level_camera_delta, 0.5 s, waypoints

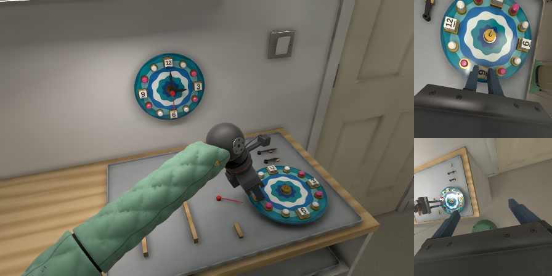R 539 231 586, -26 93 28, 94 17 30, 110. L 128 532 515, 45 89 11, 27 -1 -96, 21. Camera 583, -1 57 82, 100 2 0

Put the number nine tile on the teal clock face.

R500500500 L500501500500500499510
